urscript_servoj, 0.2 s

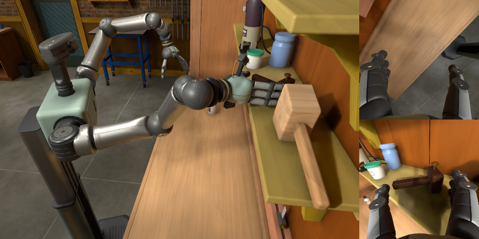R joints 92 -1 36 82 38 -102 16, 717 -415 1694, 95 29 -14, 29 -96 -1, 126, tips 0 -76 145, 23 74 147, 0 74 147, -23 74 146. L joints 149 35 -129 86 -76 47 152, 577 243 1462, 18 -21 -96, -95 -27 -12, 126, tips 0 76 145, 23 -74 147, 0 -74 147, -23 -74 147. Torso joints 927. Camera 352 -962 2009, 16 80 -58, 98 -21 -2
servoj([1.6099, -0.0114, 0.6215, 1.4258, 0.6636, -1.7796, 0.2744]) # right
rq_move(0) # right
set_thumb([0.000, -0.076, 0.145]) # right
set_index([0.023, 0.074, 0.147]) # right
set_middle([0.000, 0.074, 0.147]) # right
set_ring([-0.023, 0.074, 0.146]) # right
servoj([2.5956, 0.6026, -2.2494, 1.4941, -1.3199, 0.8235, 2.6608]) # left
rq_move(0) # left
set_thumb([0.000, 0.076, 0.145]) # left
set_index([0.023, -0.074, 0.147]) # left
set_middle([0.000, -0.074, 0.147]) # left
set_ring([-0.023, -0.074, 0.147]) # left
set_torso([0.927])

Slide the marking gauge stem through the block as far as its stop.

servoj([1.6082, -0.0301, 0.6399, 1.4147, 0.6599, -1.7594, 0.2612]) # right
set_thumb([0.000, -0.075, 0.145]) # right
set_index([0.023, 0.074, 0.146]) # right
set_ring([-0.023, 0.074, 0.147]) # right
